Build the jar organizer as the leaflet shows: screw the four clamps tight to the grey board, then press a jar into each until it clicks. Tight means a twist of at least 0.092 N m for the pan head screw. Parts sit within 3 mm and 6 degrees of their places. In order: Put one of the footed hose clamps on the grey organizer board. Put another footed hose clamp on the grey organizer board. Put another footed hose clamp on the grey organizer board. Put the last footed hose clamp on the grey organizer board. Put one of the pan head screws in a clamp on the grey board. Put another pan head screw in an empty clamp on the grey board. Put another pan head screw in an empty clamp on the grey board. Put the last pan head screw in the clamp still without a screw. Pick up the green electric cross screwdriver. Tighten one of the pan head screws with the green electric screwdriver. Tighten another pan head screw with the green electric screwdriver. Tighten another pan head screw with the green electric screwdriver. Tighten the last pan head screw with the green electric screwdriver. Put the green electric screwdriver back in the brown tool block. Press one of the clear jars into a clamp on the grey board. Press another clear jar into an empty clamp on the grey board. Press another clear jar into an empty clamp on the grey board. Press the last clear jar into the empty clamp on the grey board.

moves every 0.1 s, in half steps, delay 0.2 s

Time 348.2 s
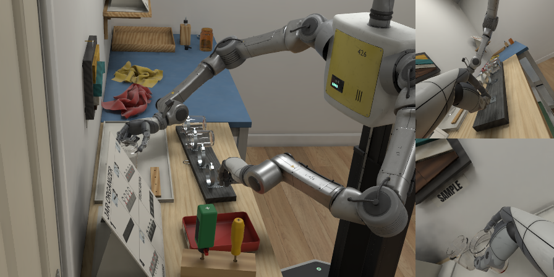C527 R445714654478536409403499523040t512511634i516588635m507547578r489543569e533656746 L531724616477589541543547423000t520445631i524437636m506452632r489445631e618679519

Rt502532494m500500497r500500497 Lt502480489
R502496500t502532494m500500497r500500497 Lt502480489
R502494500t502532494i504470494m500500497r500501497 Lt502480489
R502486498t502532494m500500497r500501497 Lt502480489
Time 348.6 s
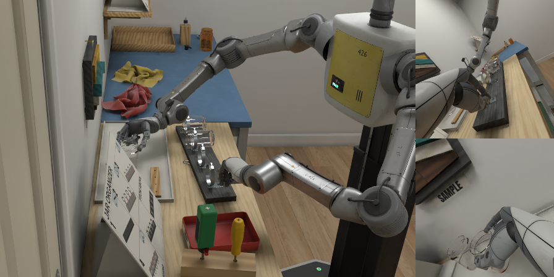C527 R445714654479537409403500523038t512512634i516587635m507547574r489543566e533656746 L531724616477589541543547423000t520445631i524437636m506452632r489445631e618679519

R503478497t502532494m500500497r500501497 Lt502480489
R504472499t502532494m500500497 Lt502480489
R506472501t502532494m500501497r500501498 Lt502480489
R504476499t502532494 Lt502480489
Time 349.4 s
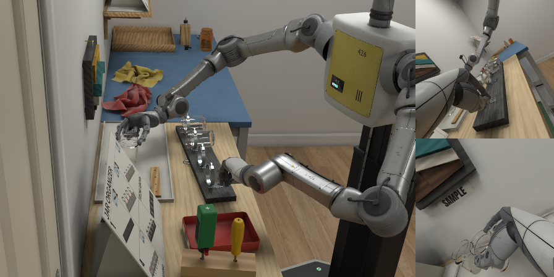C527 R445709654478537410403499523039t512512634i517586635m507548568r489547560e535655749 L531724616477589541543547423000t520445631i524437636m506452632r489445631e618679519

R508492498503498495500t502532494 L502506500500502502500t502480489
R510486498506494490500t502532494 L502518500t502480489
R514480497510494481500t502532494 L502526498t502480489
R520480496513494475500t502532494 L502524500t502480489
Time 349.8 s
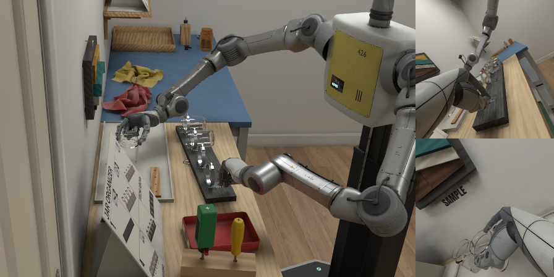C527 R446707654483540410402504521039t512512634i517586635m507548568r489547560e534653749 L531726616477588541542547422000t520445631i524437636m506452632r489445631e617678519

R527482494514494468500t502532494e493470508 L502518500t502480489
R530482496515496466500t502532494e491470504 L504512501502502500500t502480489
R532484495517500466500t502532494e485468499 L504510499t502480489
R531488493517500466500t502532494e483466496 L502508498500500500500t502480489
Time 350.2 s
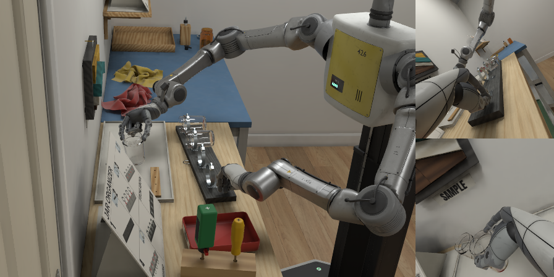C527 R450705654494550414404522519039t512512634i517587635m507548568r489547560e533646752 L531730616477588542542547423000t520445631i524437636m506452632r489445631e616678519

R529490494517502466500t502532494e479468488 L502506500t502480489
R532494495517504466500t502532494e478472484 L504508499t502480489
R530496496517508466500t502532494 Lt502480489
R529498494520508467500t502532494 L504506499t502480489
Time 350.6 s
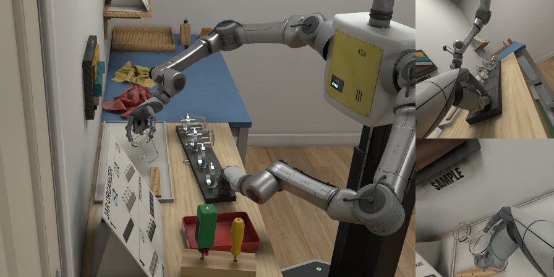C527 R457704653506560420413542525039t512512634i517587635m507548568r489547560e530639751 L530732616477588542542548423000t520445631i524437636m506452631r489445631e616678519

R529500494520508467500t502532494 Lt502480489
R527500494522510469500t502532494 Lt502480489
R527500494522510471500t502532494 Lt502480489
R527500492524510470500t502532494 Lt502480489
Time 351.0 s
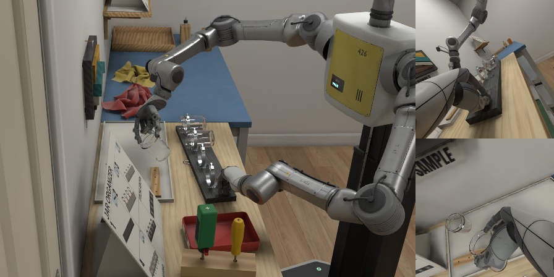C527 R463705653517569429429558540039t512512634i518587635m507548568r489547560e525635746 L530732616477588542542548423000t520445631i524437637m506452631r489445631e615678519

R527504492527512472500t502532494 Lt502480489
R527504492527512474500t502532494 Lt502480489
R527506492527512476500t503532494 Lt502480489
R527506492530512477500t503532494 Lt502480489
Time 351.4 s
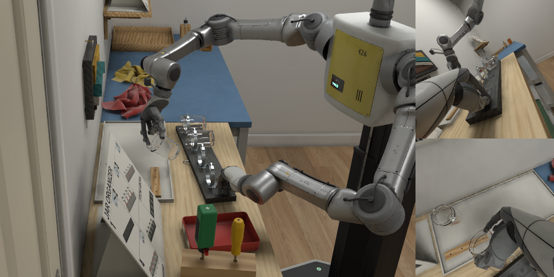C527 R468707652524576439443562554039t512512634i518587635m507548568r489547560e520633739 L530732616477588542542548423000t520445631i524437637m506452631r489445631e615678519

R525508493530512479500t503532494 Lt502480489
R523510491533512481500t503532494 Lt502480489
R521512491533512483500t503532494 Lt502480489
R519512492534510485500t503532494 Lt502480489
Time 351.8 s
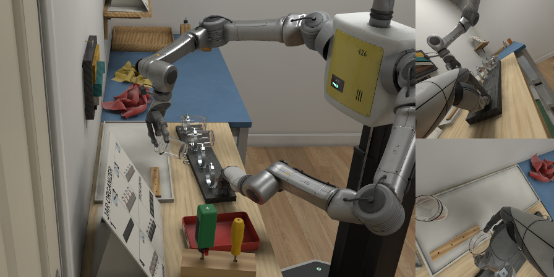C527 R474709652532584456460554574039t512513634i518587635m507548568r489547560e514632728 L530732616477588542542548423000t520445631i524437637m506452631r489445631e616678519

R517512492528508490500t503532494 Lt502480489
R513510493523506493500t503532494 Lt502480489
R514514497514502497500t503532494 Lt502480489
R517522502506500499500t503532494 Lt502480489
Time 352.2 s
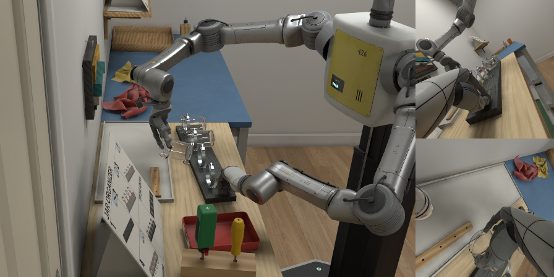C527 R476712651535588469468543584039t512513634i518587635m507548568r489547560e510633717 L530732616477588542542548423000t520445631i524437637m506452631r489445631e616678519

R519524504t503532494 Lt502480489
R517522502t503532494 Lt502480489
R511514502t503532494 Lt502480489
Rt503532494 Lt502480489
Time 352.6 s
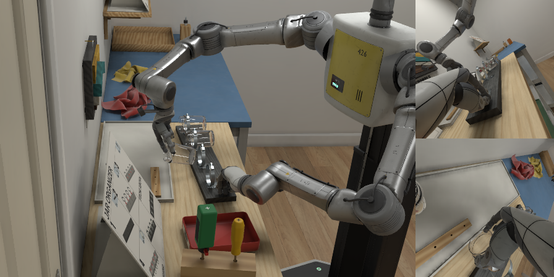C527 R480717652535589471468541585039t512513634i518587635m507548568r489547560e510635717 L530732616477588542542548423000t520445631i524437637m506452631r489445631e616678519

R504498499t503532494 Lt502480489
Rt503532494 Lt502480489
Rt503532494 Lt502480489
R504498501500500498500t503532494 Lt502480489
R507498505502502498500t503532494 Lt502480489
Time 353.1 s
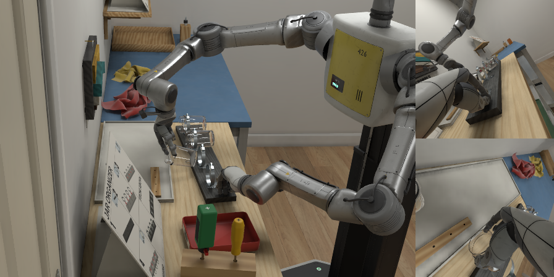C527 R480718652535589471468541585039t512513634i518587635m507548568r489547560e511636717 L530732616477588542542548423000t520445631i524437637m506452631r489445631e616678519

R510498506502504498500t503532494 Lt502480489
R511498506499502496500t503532494 Lt502480489
R513498505t503532494 Lt502480489
R515498505t503532494 Lt502480489
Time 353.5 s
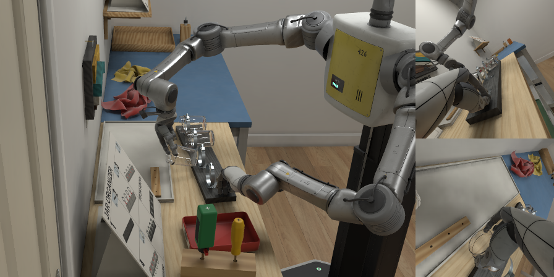C527 R482718653537588470470541586039t512513634i518587635m507548568r489547560e511636718 L530732616477588542542548423000t520445631i524437637m506452631r489445631e616678519

R515496503t503532494 Lt502480489
R515494503t503532494 Lt502480489
R513492501502500498500t504532494 Lt502480489
R511492502501500496500t504532494 Lt502480489
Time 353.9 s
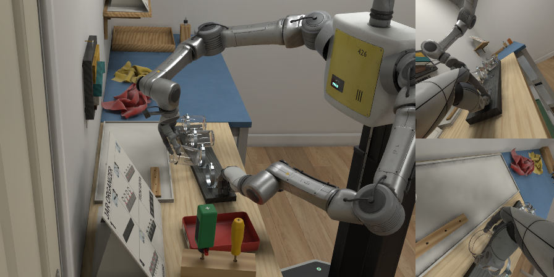C527 R485718654537588470470542586039t512513634i518587635m507548568r489547560e512636720 L530732616477588542542548423000t520445631i524437637m506452631r489445631e616678519

R508498500502500491500t504532494 Lt502480489
R509508502505500485500t504532494 Lt502480489
R513516501506500478500t504532494 Lt502480489
R519522502507500474500t504532494 Lt502480489
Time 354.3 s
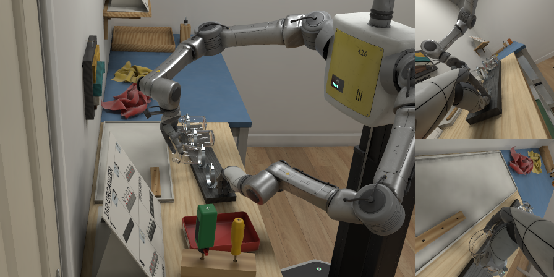C527 R486718654542586472473542587039t512513634i518587635m507548568r489547560e511637718 L530732616477588542542548423000t520445631i524437637m506452631r489445631e616678519

R523522503507500476500t504532494 Lt502480489
R528518504506500480500t504532494 Lt502480489
R522510506503500487500t504532494 Lt502480489
Rt504532494 Lt502480489
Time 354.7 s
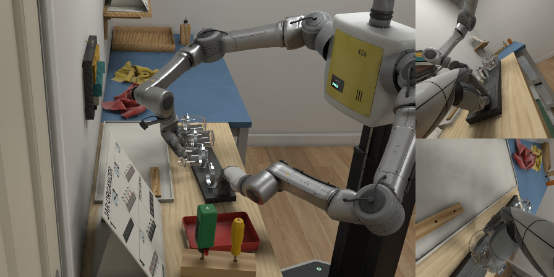C527 R492723655558578476481542589039t512513634i518587635m507548568r489547560e511641714 L530732616477588542542548423000t520445631i524437637m506452631r489445631e616678519

Rt504532494 Lt502480489
Rt504532494 Lt502480489
Rt504532494 Lt502480489
Rt504532494 Lt502480489
Rt504532494 Lt502480489
R502498500t504532494 Lt502480489
Rt504532494 Lt502480489
Rt504532494 Lt502480489
Rt504532494 Lt502480489
Rt504532494 Lt502480489
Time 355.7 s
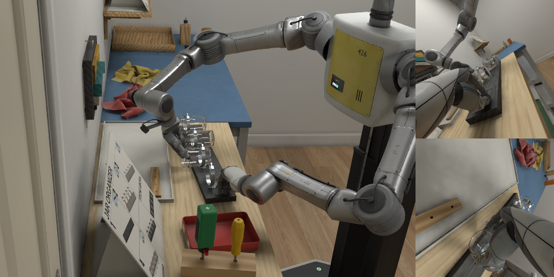C527 R492723656558578476481542589039t512513634i518587635m507548568r489547560e511642713 L530732616477588542542548423000t520445631i524437637m506452631r489445631e616678519

R507498503t504532494 Lt502480489
R522500506501500496500t504532494 Lt502480489
R535500509501500494500 Lt502480489
R539498508 Lt502480489
R534498507 Lt502480489
R528498506502500498500 Lt502480489
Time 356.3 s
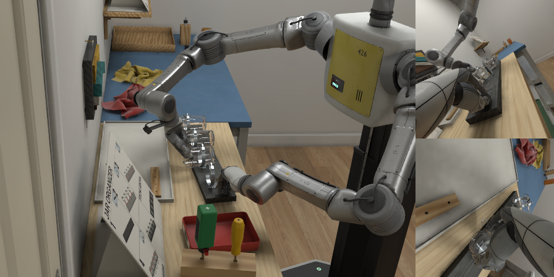C527 R497723657560576476482542589039t512513634i518587635m507548568r489547560e512643717 L530732616477588542542548423000t520445631i524437637m506452631r489445631e616678519

R523502503 Lt502480489
R517502502 Lt502480489
R513500501 Lt502480489
R513500501 Lt502480489
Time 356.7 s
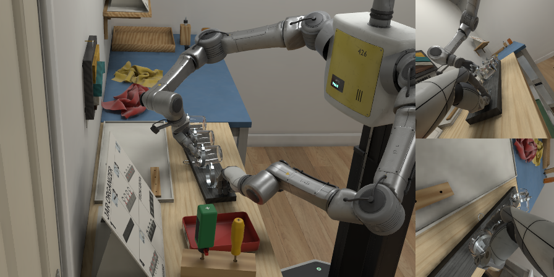C527 R502723658561576476482542589039t512512634i518587635m507548568r489547560e513643719 L530732616477588542542548423000t520445631i524437637m506452631r489445631e615678519

R515502501 Lt502480489
R515502501 Lt502480489
Lt502480489
R512502499500498500500 Lt502480489
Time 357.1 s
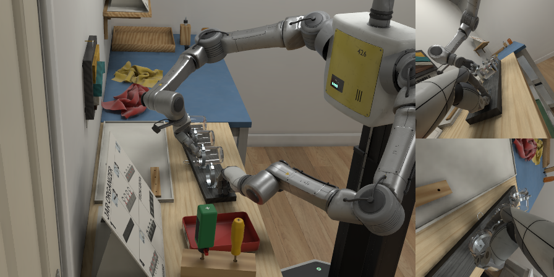C527 R503723659561576476483542589038t512513634i518587635m507548568r489547560e513642720 L530732616477588542542548423000t520445631i524437637m506452631r489445631e616678519

Lt502480489
Lt502480489
Lt502480489
R508502500 Lt502480489
R504502499 Lt502480489
R502502498 Lt502480489
R499502496 Lt502480489
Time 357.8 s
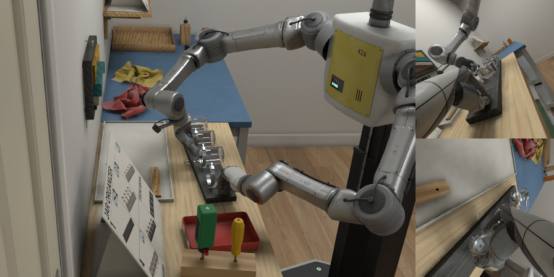C527 R503723659561576475484542589038t512513634i517587635m507548568r489547560e513643720 L530732616477588542542548423000t520445631i524437637m506452631r489445631e616678519

R497502497 Lt502480489
Lt502480489
Lt502480489
Lt502480489
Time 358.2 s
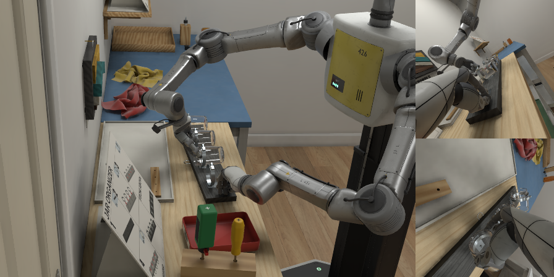C527 R503723659561575476483542589038t512513634i517587635m507548568r489547560e513643719 L530732616477588542542548423000t520445631i524437637m506452631r489445631e615678519

Lt502480489
Rt503520498i501481498 Lt502480489
R502502498t500503500i500497500 Lt502480489
R498496500t500499500i501500500 Lt502480489
R489482504i501500500 Lt502480489
R475468509t500499500i501500500 Lt502480489
R468456513i499500500 Lt502480489
R468456511500500502500t499496500i499505500m500499502r500499502 Lt502480489
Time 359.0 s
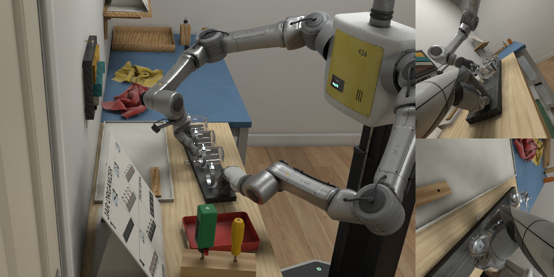C527 R500720660561576476483542589041t512511634i517588636m507548568r489547560e513641720 L530732616477588542542548423000t520445631i524437637m506452631r489445631e616678519

R474460504500502510500t499494500i500508500m500499506r500498506 Lt502480489
R478466494502506518500t498491500i500510500m500498508r500497507 Lt502480489
R483474485502508528500t498490500i500511500m500499508r500498507 Lt502480489
R481478478501510535500i500508500m500500506r500499505 Lt502480489
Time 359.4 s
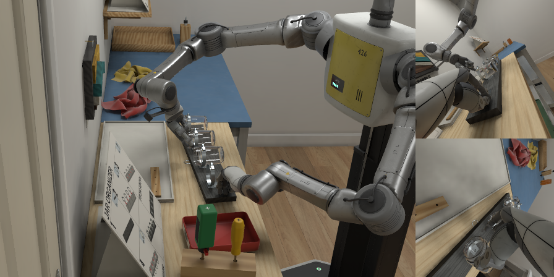C527 R494712661555580475482540590050t511505634i517596636m507547573r489545565e512635721 L530732616477588542542548423000t520445631i524437637m506452631r489445631e616678519

R480480476502510536500 Lt502480489
R480482474504510538500m500501502r500500502 Lt502480489
R480484472504510538500 Lt502480489
R480488472502510538500 Lt502480489
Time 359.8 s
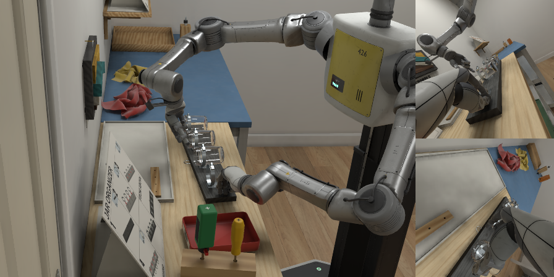C527 R488708656530592474478534592062t510498634i517604636m507547579r489544570e511631721 L530732616477588542542548423000t520445631i524437637m506452631r489445631e616678519

R480490472502510538500 Lt502480489
R480490474502512538500 Lt502480489
R480492472502512538500 Lt502480489
R478494472504510538500 Lt502480489
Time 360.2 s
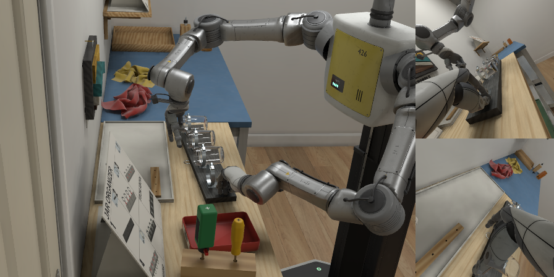C527 R482707650502597474477526594062t510497634i517604636m507547580r489544571e509629717 L530732616477588542542548423000t520445631i524437637m506452631r489445631e615678519

R478496472504510538500 Lt502480489
R478496472502512538500 Lt502480489
R478496472502510538500 Lt502480489
R479498470504510538500 Lt502480489
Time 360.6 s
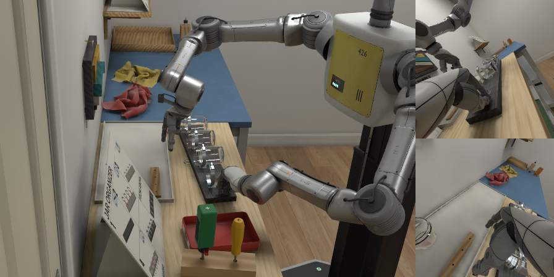C527 R476706645476594477479519596062t510497634i517604636m507547580r489544571e508629710 L530732616477588542542548423000t520445631i524437637m506452631r489445631e616678519

R480500472504512538500 Lt502480489
R478502472502512538500e493504440 Lt502480489
R476504473502510538500e492490426 Lt502480489
R476504473502510538500e494486415 Lt502480489
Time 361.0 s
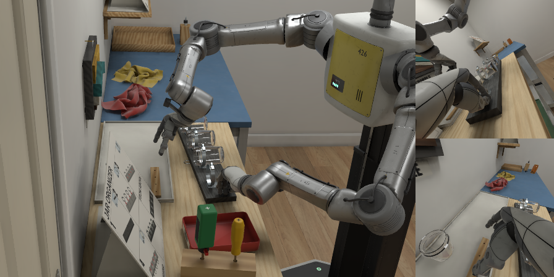C527 R470705639450584481483511598062t510497634i517604636m507547580r489544571e506631699 L530732616477588542542548423000t520445631i524437637m506452631r489445631e616678519

R475506471502510538500e499490408 Lt502480489
R476508473504512538500e504494405 Lt502480489
R476510473504512538500e510500404 Lt502480489
R474510475504510536500e516512404 Lt502480489
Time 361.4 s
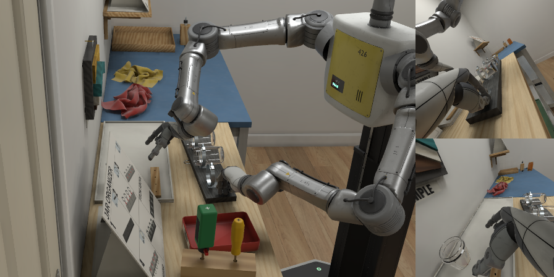C527 R463706633427567487487505599062t510497634i517604636m507547580r489544571e506628681 L530732615477588542542548423000t520445631i524437637m506452631r489445631e616678519

R475514477503510534500e522520411 Lt502480489
R480514482502508530500e524526421 Lt502480489
R485512487501506522500e521526444 Lt502480489
R490508494501504514500e516520462 Lt502480489
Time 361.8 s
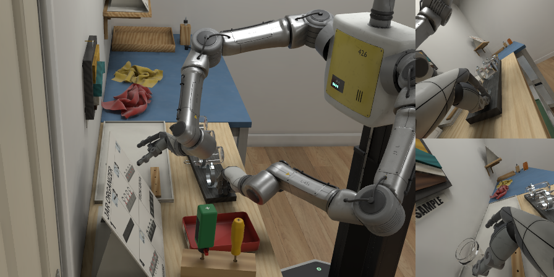C527 R456708628411545495494500600062t510497634i517604636m507547580r489544571e510631663 L530732615477588542542548423000t520445631i524437637m506452631r489445631e616678519

R498506498e509514484 Lt502480489
Re504508491 Lt502480489
Lt502480489
Lt502480489
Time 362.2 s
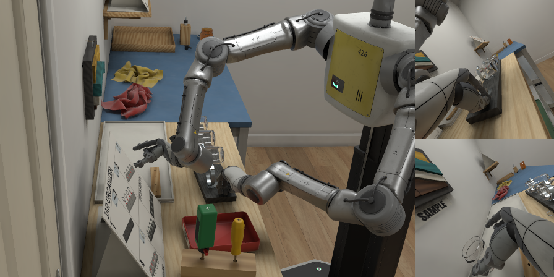C527 R454710627407537497497499600062t510497634i517604636m507547580r489544571e512634659 L530732615477588542542548423000t520445631i524437637m506451631r489445631e616678519

Lt502480489
Lt502480489
R501498504 Lt502480489
Lt502480489
Lt502480489
Lt502480489
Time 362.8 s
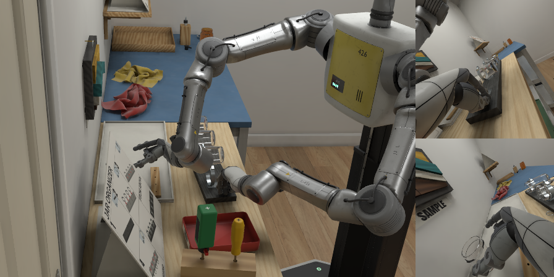C527 R454710627407537497497499600062t510497634i517604636m507547580r489544571e511633659 L530732615477588542542548423000t520445631i524437637m506451631r489445631e616678519

Lt502480489
R500500502 Lt502480489
R488504503498502500500 Lt502480489
R474508502e508506480 Lt502480489
R465512499e511508475 Lt502480489
R463512498 Lt502480489
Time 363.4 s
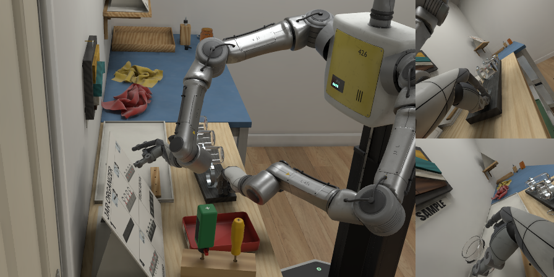C527 R451711627407537498498500600062t510497634i517604636m507547580r489544571e512634658 L530732615477588542542548423000t520445631i524437637m506452631r489445631e616678519

R465514501 Lt502480489
R467512501 Lt502480489
R476508501 Lt502480489
R484506501 Lt502480489
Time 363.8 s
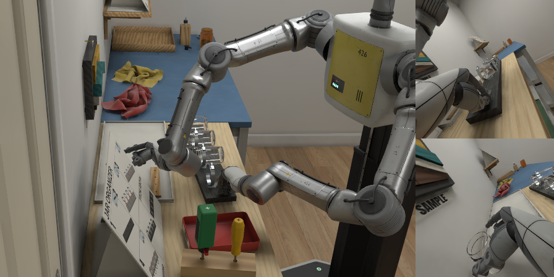C527 R443714627407537498498500600062t510497634i517604636m507547580r489544571e514637655 L530732615477588542542548423000t520445631i524437637m506452631r489445631e616678519

R492502502 Lt502480489
Lt502480489
Lt502480489
Lt502480489
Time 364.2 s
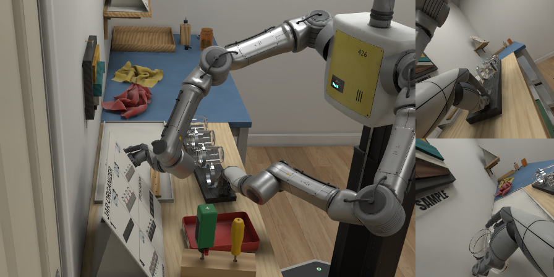C527 R441715627407537498497500600060t510499634i516603636m507547580r489544571e515639654 L530732615477588542542548423000t520445631i524437637m506451631r489445631e616678519

Rt500502500i499498500 Lt502480489
Rt501504500i500496500 Lt502480489
Ri500496500 Lt502480489
Rt500504500i500496500 Lt502480489
Rt501504500i500496500 Lt502480489
Rt501504500i500496500 Lt502480489
Rt501504500i500496500 Lt502480489
Rt501504500i500496500 Lt502480489
Rt501504500i500496500 Lt502480489
Rt501504500i500496500 Lt502480489
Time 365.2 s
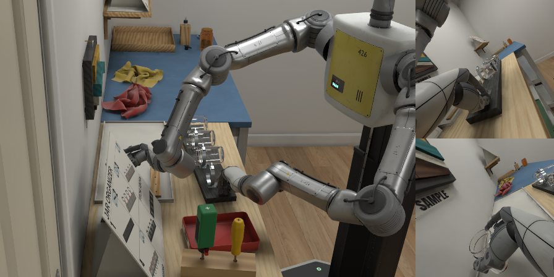C527 R441715627407537498497500600048t511507634i516594636m507547580r489544571e515639654 L530732615477588542542548423000t520445631i524437637m506451631r489445631e616678519

Rt501504500i500496500 Lt502480489
Rt500499500i500496500 Lt502480489
Ri500501500 Lt502480489
Rt500509500i500492500m500500499r500500499 Lt502480489
